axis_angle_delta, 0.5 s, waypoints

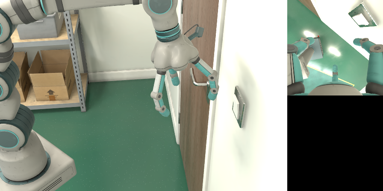R 320 -445 1236, 13 -18 -97, -59 -80 7, 134, tips 0 -82 179, 64 37 179, -64 37 179. Camera -325 -902 1809, 59 56 -59, 66 -75 -4

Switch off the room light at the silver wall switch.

position: 0.9 -1.4 -1.7; rotation: -0.37 0.06 0.93 37.5; gripper: 9.5; thumb: 0.0 1.8 0.0; index: -1.9 -1.1 0.0; middle: 1.9 -1.1 0.0
